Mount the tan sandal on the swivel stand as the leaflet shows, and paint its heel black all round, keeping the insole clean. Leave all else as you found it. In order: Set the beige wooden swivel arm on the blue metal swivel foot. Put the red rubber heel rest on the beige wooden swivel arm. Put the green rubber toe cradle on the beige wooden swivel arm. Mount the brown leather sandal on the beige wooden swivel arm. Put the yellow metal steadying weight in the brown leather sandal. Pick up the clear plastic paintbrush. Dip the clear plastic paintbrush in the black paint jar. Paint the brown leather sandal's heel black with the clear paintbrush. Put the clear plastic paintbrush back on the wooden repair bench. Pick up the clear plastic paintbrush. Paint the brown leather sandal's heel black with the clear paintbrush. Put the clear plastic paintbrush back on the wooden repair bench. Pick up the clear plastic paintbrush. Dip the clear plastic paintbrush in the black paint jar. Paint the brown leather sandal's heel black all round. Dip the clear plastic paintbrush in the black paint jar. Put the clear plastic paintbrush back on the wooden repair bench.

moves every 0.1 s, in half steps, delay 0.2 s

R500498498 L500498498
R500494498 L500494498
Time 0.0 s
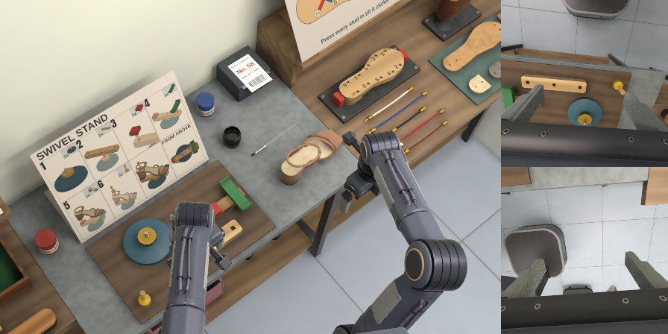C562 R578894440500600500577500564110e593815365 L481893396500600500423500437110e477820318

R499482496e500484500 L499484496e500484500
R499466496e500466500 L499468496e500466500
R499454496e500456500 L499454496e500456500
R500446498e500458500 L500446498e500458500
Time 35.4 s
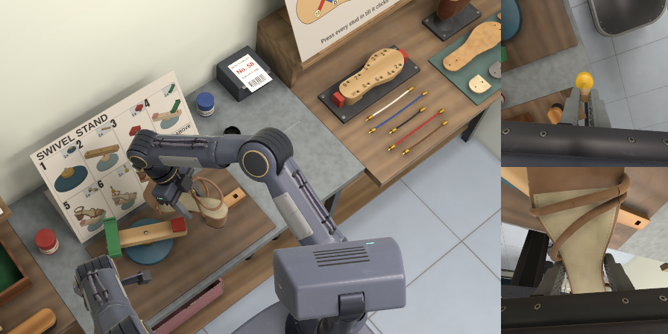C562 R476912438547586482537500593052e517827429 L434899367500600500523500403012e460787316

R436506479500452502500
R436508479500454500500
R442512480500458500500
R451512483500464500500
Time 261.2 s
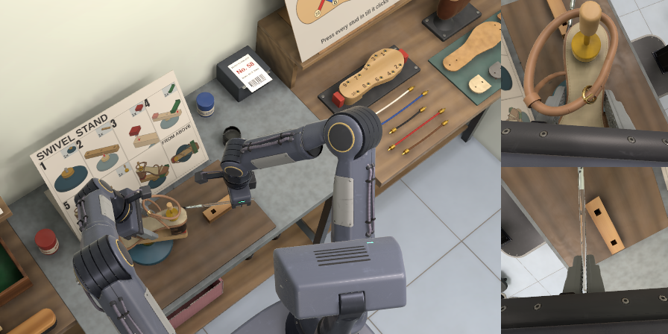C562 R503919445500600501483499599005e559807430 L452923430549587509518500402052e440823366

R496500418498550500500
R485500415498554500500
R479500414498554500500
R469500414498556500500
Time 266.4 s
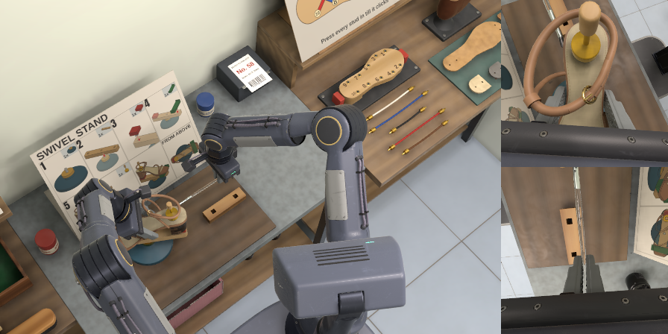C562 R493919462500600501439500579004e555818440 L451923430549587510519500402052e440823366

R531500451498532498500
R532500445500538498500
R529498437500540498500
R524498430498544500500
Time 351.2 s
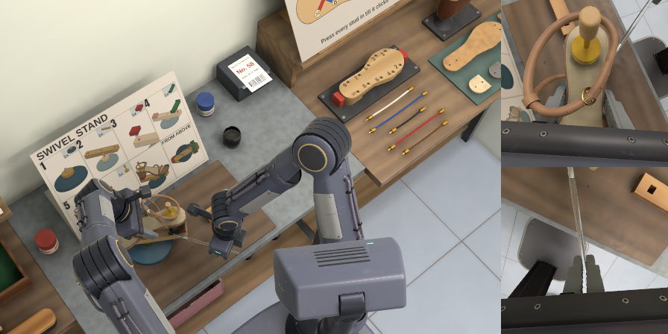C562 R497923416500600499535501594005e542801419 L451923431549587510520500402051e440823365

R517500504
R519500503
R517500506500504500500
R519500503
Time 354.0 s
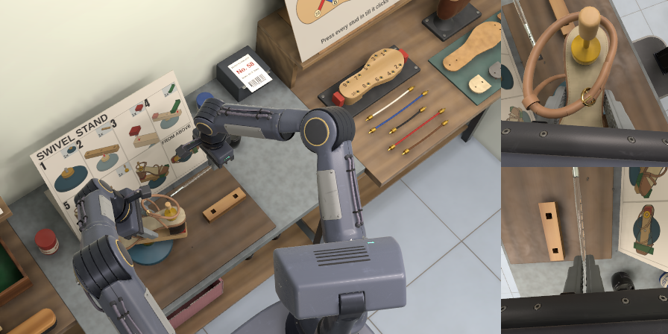C562 R488921474503600497436504577004e548826443 L451923431549587510519500402051e440823365

R491500507470500474500
R493498505475500480500
R496498503486500486500
hold
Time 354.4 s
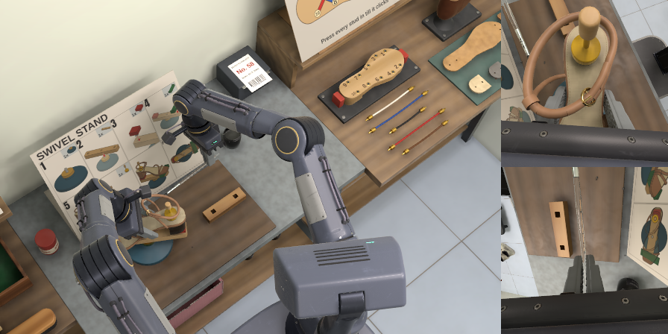C562 R485921476521595476439532572004e533841446 L451923431549587510519500402051e440823365

hold
hold
R518502509503500504500
R534506525505500507500
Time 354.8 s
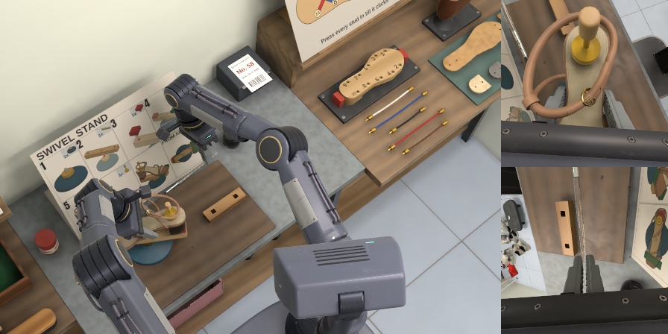C562 R485921477527591470441541570004e527848445 L451923431549587510519500402051e440823365

R559512544508502511500
R575516555512500512500
R589518566514500514500
R589518568515500516500
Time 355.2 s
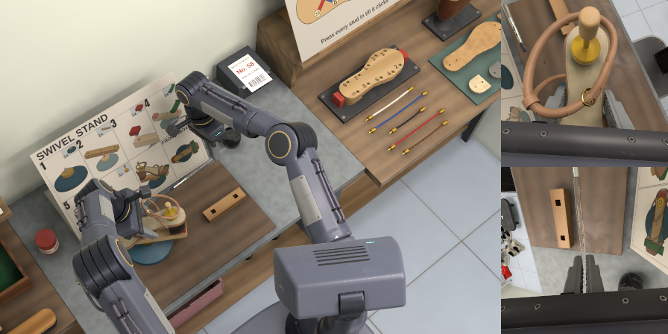C562 R491923482523593473440536571004e534845447 L451923431549587510519500402051e440823365

R594518571515500518500
R596518575515500518500e583506514
R599520578517500518500
R596522575517500518500
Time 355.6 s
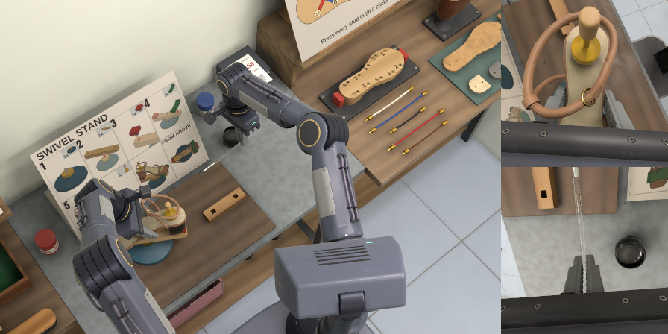C562 R508927495513597481437523574004e551842451 L451923431549587510519500402051e440823365

R589526570515500516500
R576532559510500513500
R557544546507500507500
R546552536
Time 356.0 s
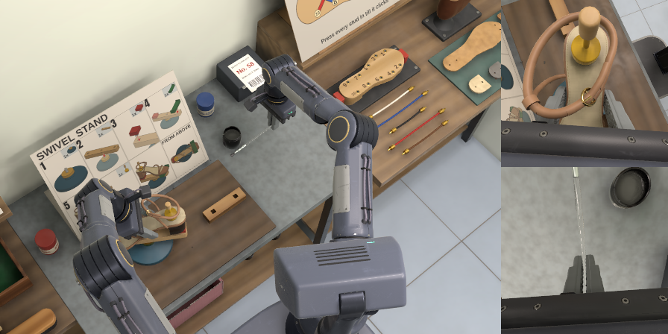C562 R531932513499600493435505576004e567845453 L451923431549587510519500402051e440823365

R534556527
R525552520
R516544512
R507534503
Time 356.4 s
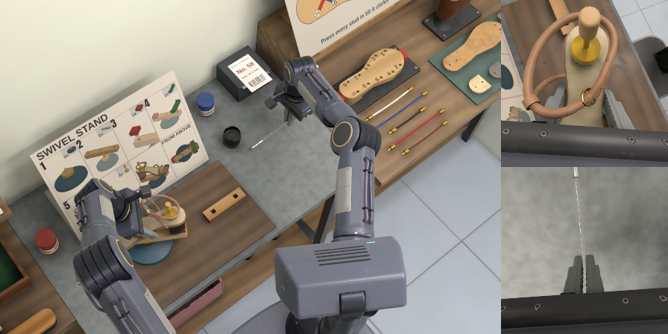C562 R541943522496600496435500576004e569856455 L451923431549587510520500402051e440823365

R502520498
R499510496502500500516
R500502498
hold
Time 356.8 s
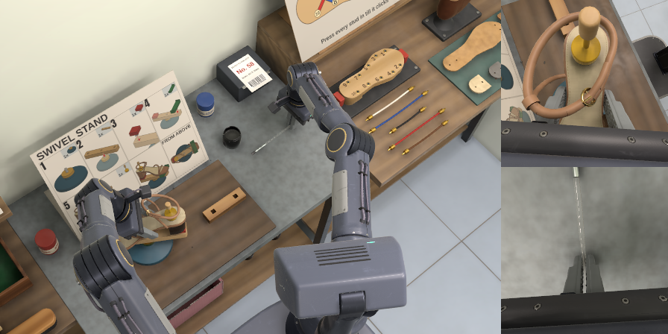C562 R544951524496600496435500576004e568864456 L451923431549587510519500402051e440823365

R499498496
hold
R497498494502500498500
R495500493505500495500
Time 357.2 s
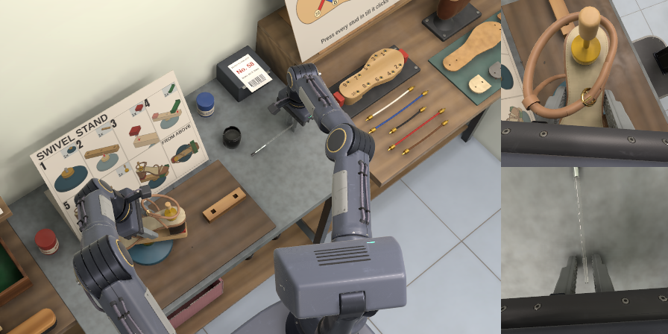C562 R544952524496600497435500576020e568864456 L451923431549587510519500402051e440823365

R493502491505500493500
R492502489505500495480
hold
hold
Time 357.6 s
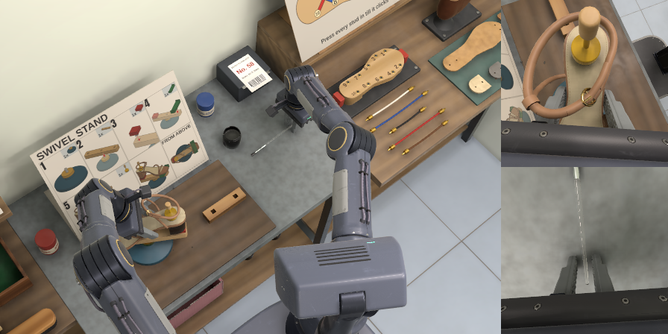C562 R543952523499600499435500576020e568862456 L451923431549587510519500402051e440823365

hold
R498502498500500500500
hold
R498500498
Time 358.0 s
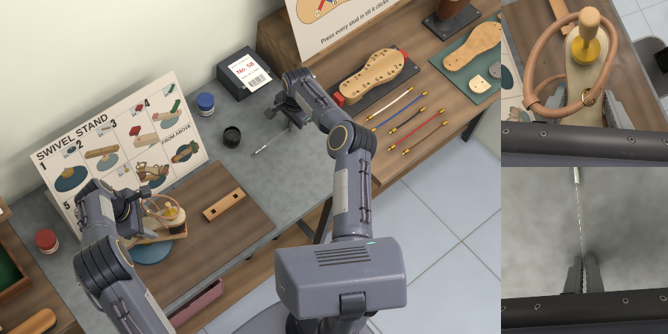C562 R543952522500600500435500576004e568860455 L451923431549587510519500402051e440823365

R500492498
R500480498502500498500
R500450498507500493500
R497422496512500488500
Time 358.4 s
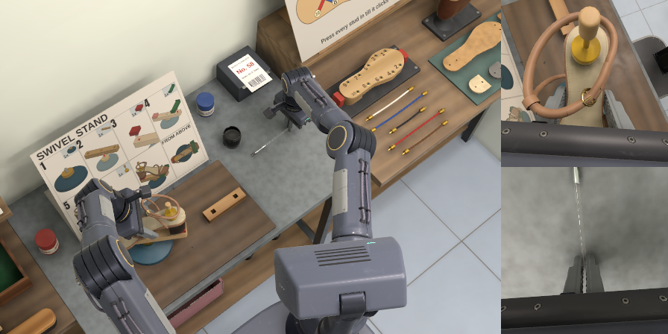C562 R542952522500600500435500576004e568860455 L451923431549587510519500402051e440823365

R495404497517500481500e491414483
R492406499522498474500e477418479
R479412507528492472500e462428477
R466422515532488471500
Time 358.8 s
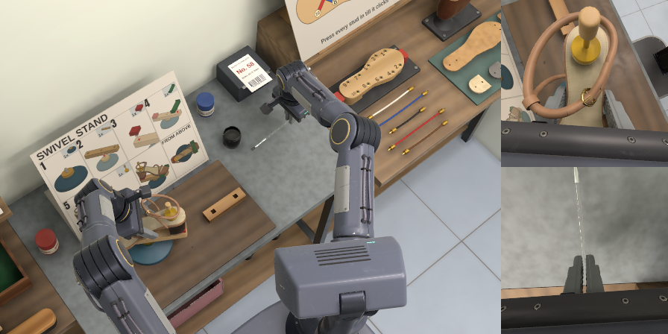C562 R542938522509599509435499576004e568846453 L451923431549587510519500402051e440823365

R457434521532486473500
R451442524533482475500
R447448522533480475500
R442448519535478475500
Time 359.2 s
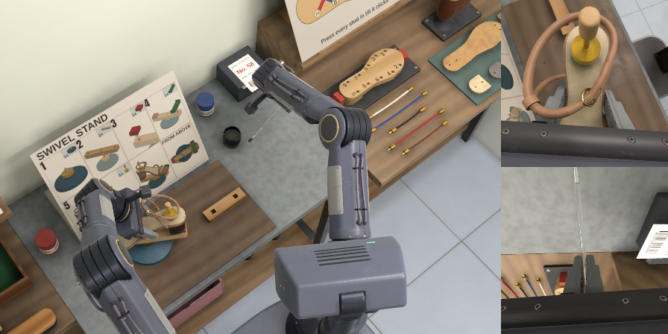C562 R535921526527591531429497570004e558833448 L451923431549587510519500402051e440823365

R442450515533480475500
R441454511531482475500
R442460507531482475500
R444464504531482477500
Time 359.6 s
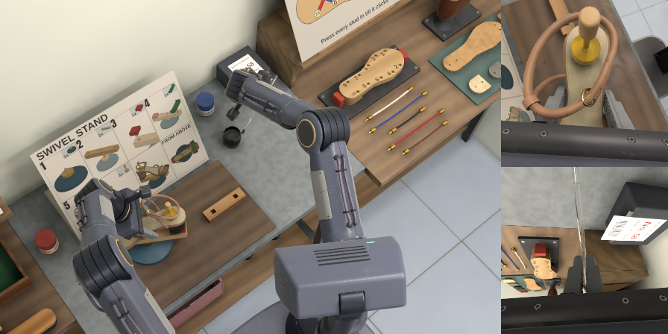C562 R525912530535577553419496559004e546828444 L451923431549587510519500402051e440823365

R458472502524486482500
R473482498515490490500
R488490498507494495500
hold
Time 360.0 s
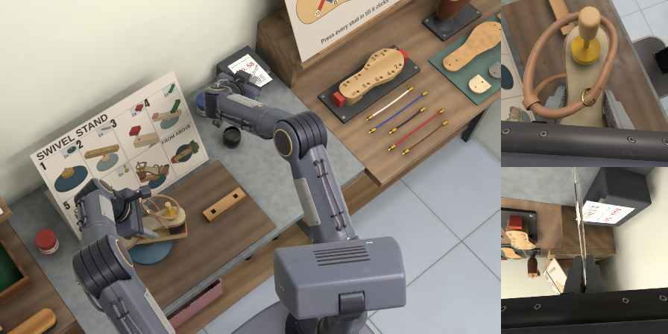C562 R512904532538556574412499547004e534828440 L451923431549587510519500402051e440823365

hold
hold
R501506496
R499518494
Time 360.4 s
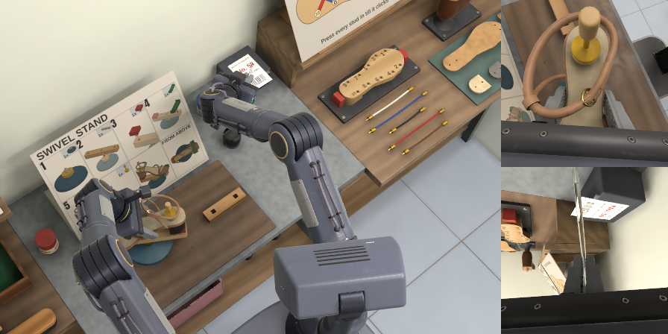C562 R511903532538553576410500544004e533827439 L451923431549587510519500402051e440823365

R496532488e493522509
R493540481 L501502496500502500500
R490548475 L501502496500504500500
R488544473 L501500496500510500500
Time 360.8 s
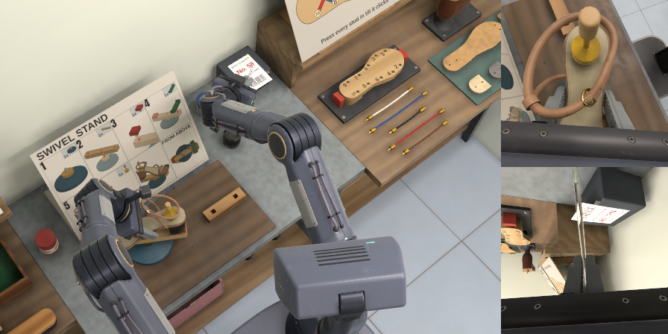C562 R510906531538553576410500544004e532829440 L451923431549587510519500402051e440823365

R491532477 L501500494500518500500
R496518484 L501500492500524500500
L501500492500530500500
L500500490500534500500
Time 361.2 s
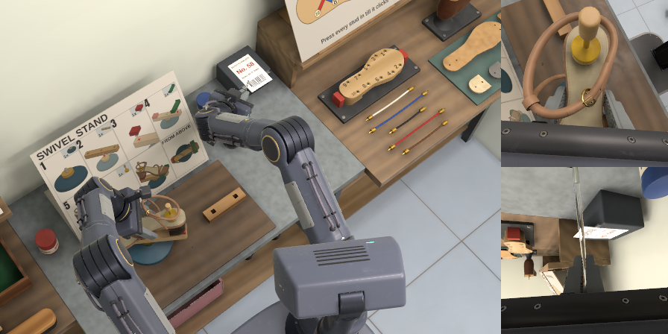C562 R508915527537553576410499544004e529833440 L451923430549587507513501401051e440824366

L500500490500536500500
L499502490500536500500
L499502492500538500500
L499500490500540500500
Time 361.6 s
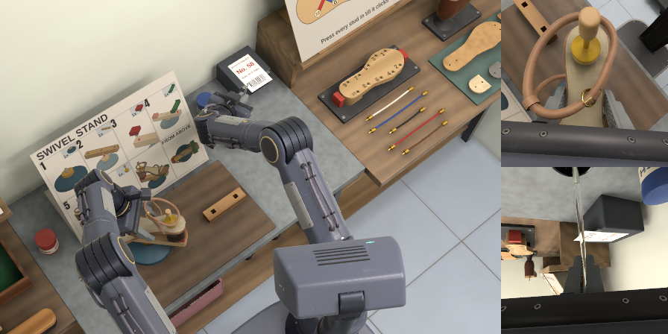C562 R508917526538553576410500544004e528833440 L451923429550587495489500401051e441828369

R502490502 L499500490500538500500
R505480507 L499500490500538500500
R508466515 L497500492500536500500
R511458519 L497500492500536500500
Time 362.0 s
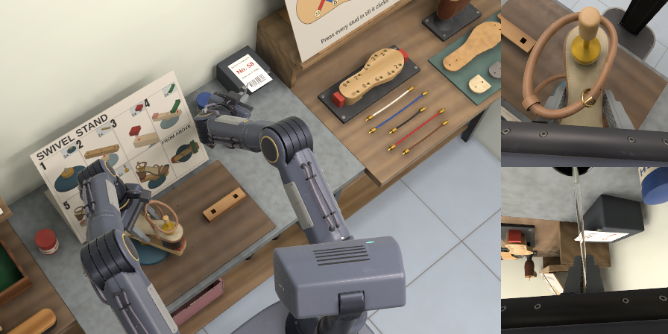C562 R508916526538553576410500544004e528833440 L451923427547587482463500407051e442832372

R512454514 L497502492500532500500
R509454503496500503500 L499502494500528500500
R501468478487496510500 L499502494500520500500
R489486453477492520500 L499500494500514500500
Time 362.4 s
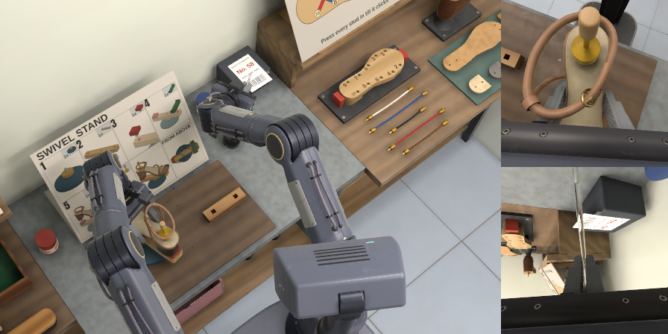C562 R510908530538553576410500545004e531830440 L450923426541587471441500420051e444836376

R478508435466488529500
R468524424459486536500
R462534419455486537500
R455538418455486537500e563500517
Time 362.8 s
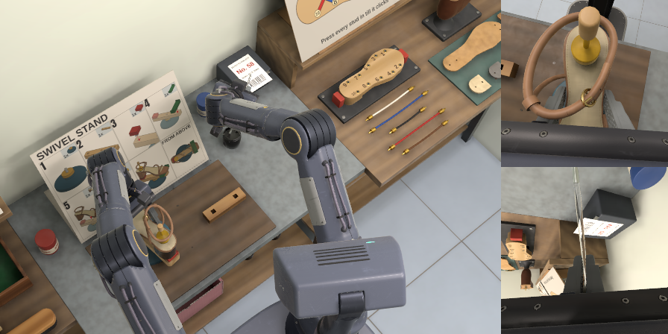C562 R508905522526568569409494540004e540820438 L449923426537587466432501426051e445837377

R451542414457484537500e562512521
R446546409457484539500
R438548400455484539500
R433550393453484539500
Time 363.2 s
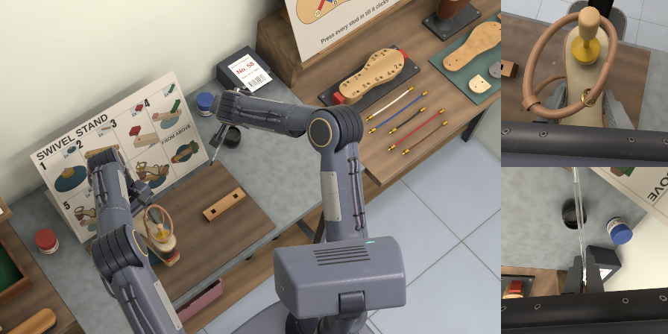C562 R499913505498589545408481534004e553818440 L449923426537587466432501426051e445837377

R431550389455484537500
R434544397459486535500
R450528425470490527500
R468518450480494517500
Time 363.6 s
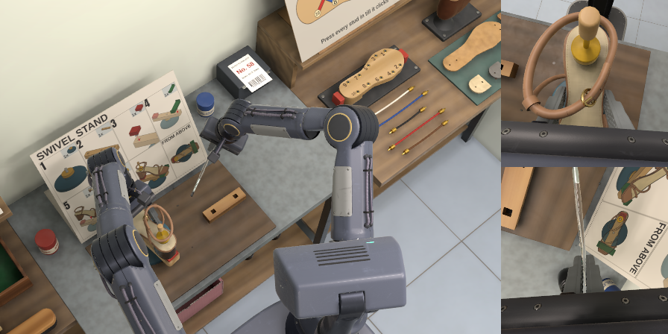C562 R485924484469594513411467532004e562826445 L449923426537587466432501426051e445837377

R486508476
R494504489496498503500
hold
hold
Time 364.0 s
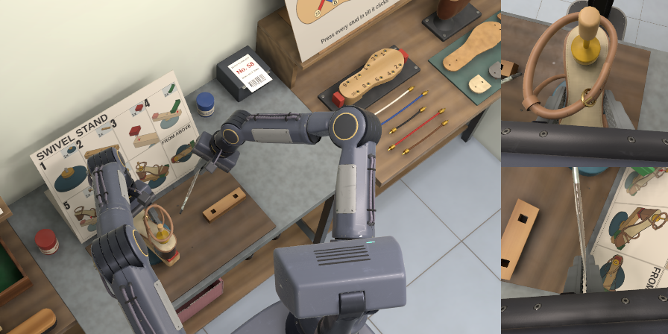C562 R478928473457590497415460533004e566834449 L449923426537587466432500426051e445837377

hold
hold
hold
R499500496
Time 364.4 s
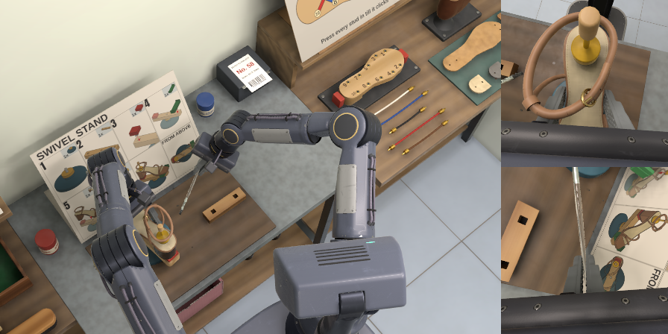C562 R478928473456590497415460533004e566835450 L449923426537587466432500426051e445837377

hold
hold
hold
hold
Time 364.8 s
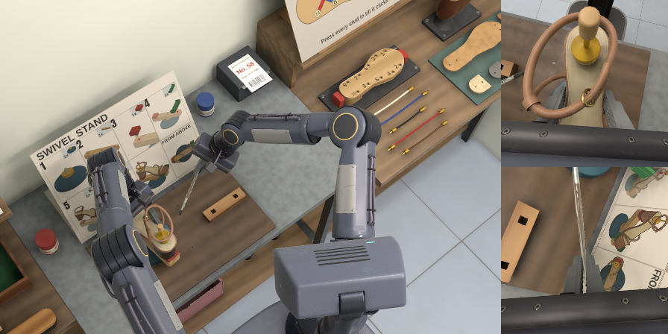C562 R478929473456590497415460533004e566835450 L449923426537587466432500426051e445837377

hold
hold
hold
hold
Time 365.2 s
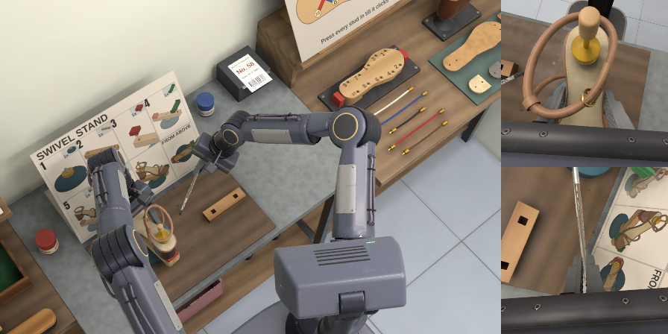C562 R478929473456590497415460533004e566835450 L449923426537587466432500426051e445837377

hold
hold
hold
hold
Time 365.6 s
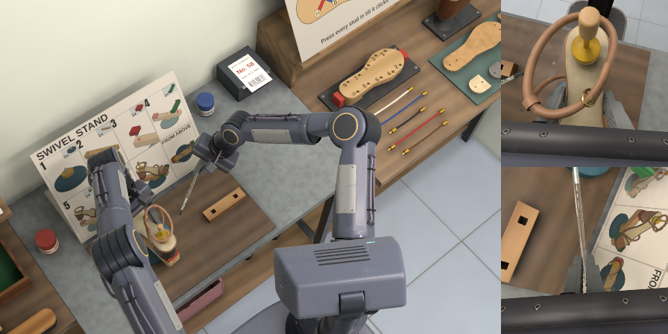C562 R478929473456590497415460533004e566835450 L449923426537587466432500426051e445837377

hold
hold
hold
hold
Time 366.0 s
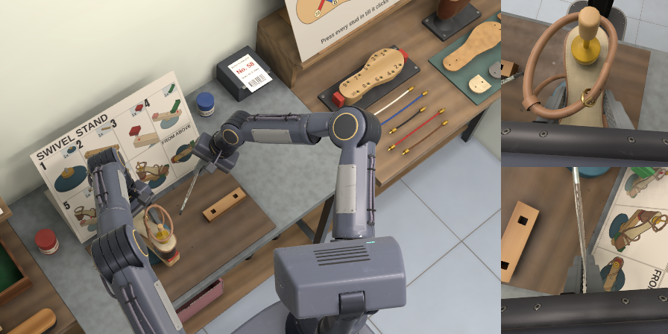C562 R478929473456590497415460533004e566835450 L449923426537587466432500426051e445837377

hold
hold
hold
hold
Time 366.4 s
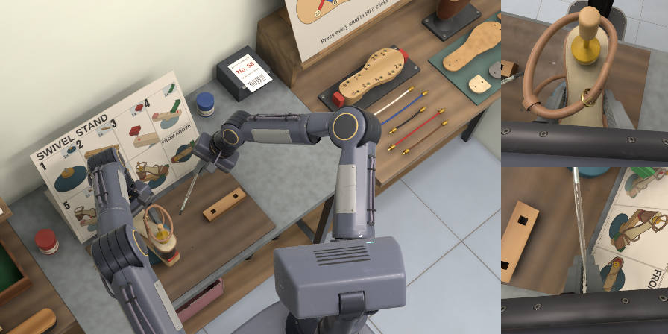C562 R478929473456590497415460533004e566835450 L449923426537587466432500426051e445837377

R474492461490494463500
R451486427480488432500
R434480411485488440500
R443484419493494465500
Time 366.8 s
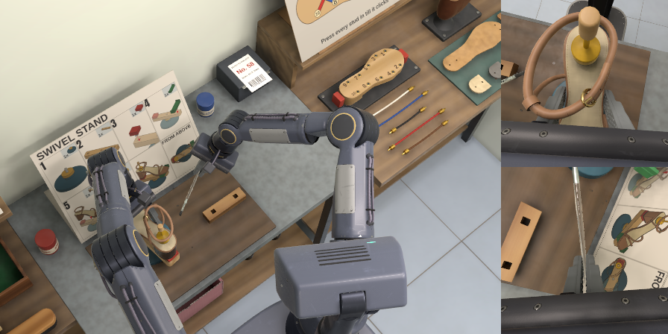C562 R476929470465593493411469533004e560834449 L449923426537587466432500426051e445837377

R479488442496498484500
R514494470
R527496492
R522498499
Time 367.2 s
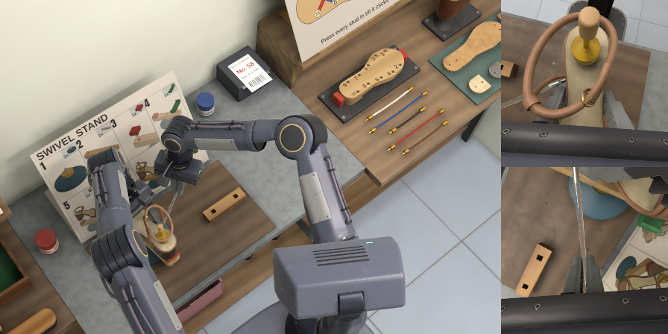C562 R465925455495599484404500529004e536834444 L449923426537586466432501426051e445837377

R517500506
R517502508500494500500e512512510
R513502508
R511502506
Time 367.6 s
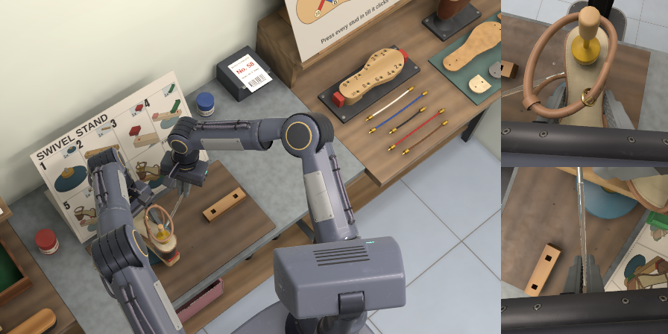C562 R469925455495599484405500531005e540832444 L449923426537586466432501426051e445837377

R509500503
R509500503
R509500503
R509500503
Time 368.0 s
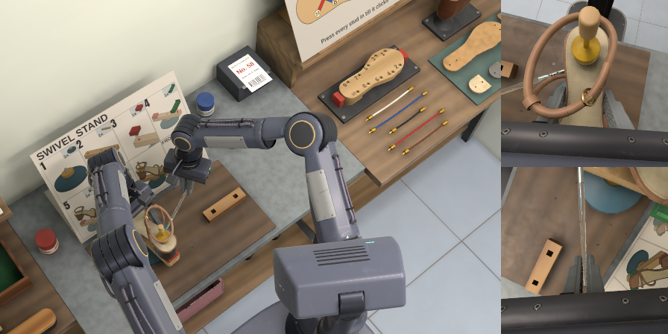C562 R471925457495599484405500531005e542833445 L450923426537586466432500426051e445837377

R510500502
R507500505
R494502513
R476502518
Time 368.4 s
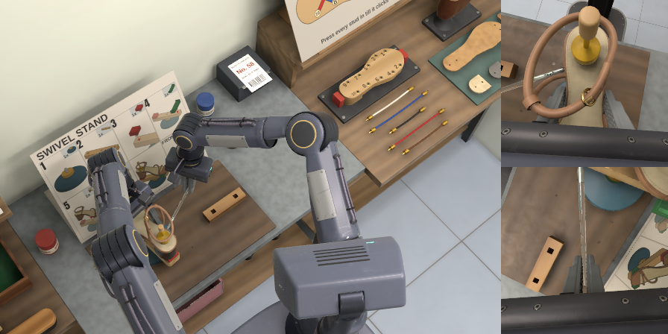C562 R472926458495599484405500531005e542833445 L450923426537586466432500426051e445837377

R463504493
R460506462
R486504458
R517500475
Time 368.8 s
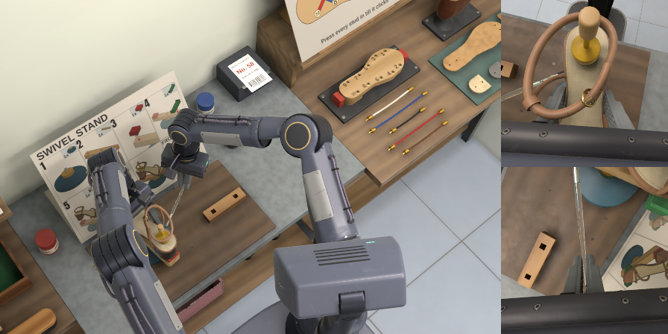C562 R468926460495598483404500529004e538836446 L449923426537586466432500426051e445837377

R525498492
R522500499
R519502507
R518502509
